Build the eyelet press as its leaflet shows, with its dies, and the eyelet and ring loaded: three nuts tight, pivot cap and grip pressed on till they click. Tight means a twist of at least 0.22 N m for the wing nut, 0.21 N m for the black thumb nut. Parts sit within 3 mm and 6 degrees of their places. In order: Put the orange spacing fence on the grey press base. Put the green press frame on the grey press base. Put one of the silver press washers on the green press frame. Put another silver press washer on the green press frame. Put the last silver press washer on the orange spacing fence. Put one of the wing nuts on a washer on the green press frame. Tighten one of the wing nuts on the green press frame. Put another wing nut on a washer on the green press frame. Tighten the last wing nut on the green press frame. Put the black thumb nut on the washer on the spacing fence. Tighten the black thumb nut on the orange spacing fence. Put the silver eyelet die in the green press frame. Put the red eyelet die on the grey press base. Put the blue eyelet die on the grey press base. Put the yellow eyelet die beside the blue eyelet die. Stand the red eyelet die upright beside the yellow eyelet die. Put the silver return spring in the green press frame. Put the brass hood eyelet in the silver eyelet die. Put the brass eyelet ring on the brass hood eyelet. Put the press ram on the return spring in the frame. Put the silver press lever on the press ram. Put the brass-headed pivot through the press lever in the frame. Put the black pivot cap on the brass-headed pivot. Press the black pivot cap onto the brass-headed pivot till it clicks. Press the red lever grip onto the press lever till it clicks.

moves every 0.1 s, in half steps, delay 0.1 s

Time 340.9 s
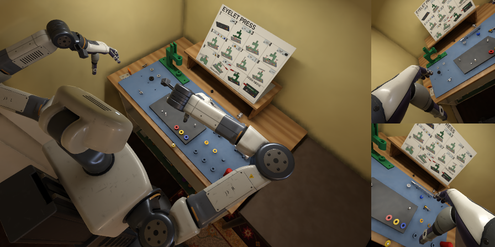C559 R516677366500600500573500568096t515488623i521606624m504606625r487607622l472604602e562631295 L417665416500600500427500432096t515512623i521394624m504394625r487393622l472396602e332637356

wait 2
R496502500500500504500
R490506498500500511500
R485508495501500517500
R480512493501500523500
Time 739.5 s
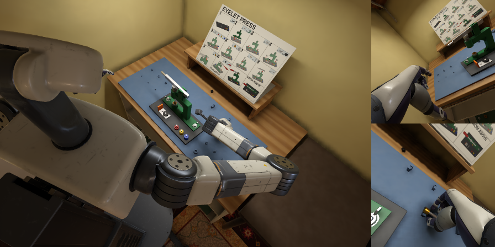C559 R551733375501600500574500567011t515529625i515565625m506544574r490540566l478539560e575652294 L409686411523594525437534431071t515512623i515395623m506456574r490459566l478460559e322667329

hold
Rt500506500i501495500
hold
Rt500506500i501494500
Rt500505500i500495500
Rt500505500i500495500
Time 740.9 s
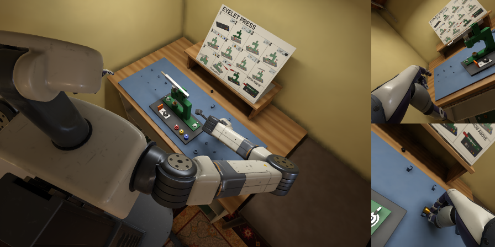C559 R551733374501600499574500567000t515538624i516556626m506544571r490540564l479539557e575652294 L409686411523594525437534431071t515512623i515395623m506456574r490459566l478460559e322667329

R476424499500480500500t501510497m500500497e516460487
R447410499501464502500m500500497r500500497l500500498e515456489
R414420497500450500500m500500497l500500498e513466495
R388438498500438500500e504482509
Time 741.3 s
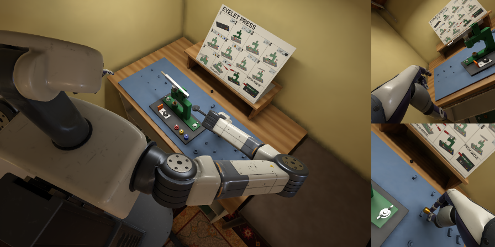C559 R547720374500600500565500576000t515538625i516556626m506544568r490540561l479539555e578645292 L410686411523594525437534431071t515512623i515395623m506456574r490459566l478460559e322666329

R376456500500430500500m500500497r500501497l500501498e500492520
R377462502501426502500e497492528
R382462504501426502500e496486536
R385454512501424502500m500501498r500501499l500501499
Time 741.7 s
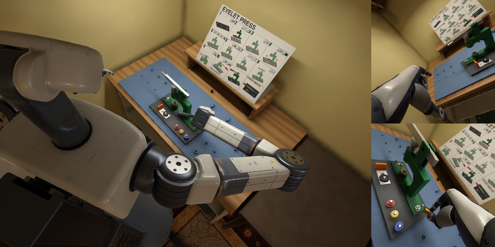C559 R521709374501600500519500598000t515538625i516556626m506544565r490541557l479540552e578643295 L409686411523594525437534431071t515512623i515395623m506456574r490459566l478460559e322667329

R389444521501424502500
R393436530501424502500
R403424543501428502500m500500499r499501499l500501499
R414420554501432502500e475436589
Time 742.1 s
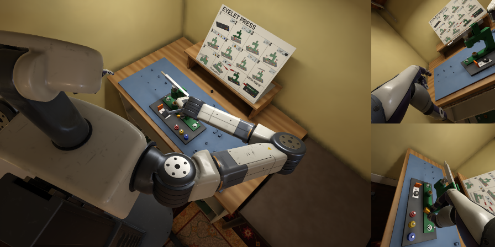C559 R502700377500600501474499597000t515538624i516556626m506545563r490542557l478541552e576638306 L409686411523594525437534431071t515512623i515395623m506456574r490459566l478460559e322667329

R444430567501444502500e476438576
R479452574501458502500
R510478565501472502500
R526498546501484502500
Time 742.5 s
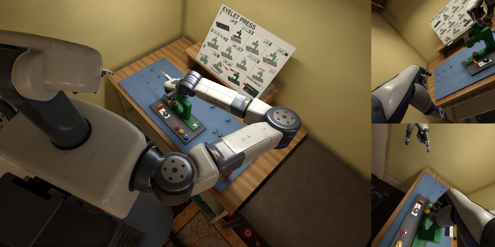C559 R490686391499600501437499577000t515538624i516556626m506545563r489542556l478542551e572627321 L409686411523594525437534431071t515512623i515395623m506456574r490459566l478460559e322666329

R520506522
hold
R500500500
hold
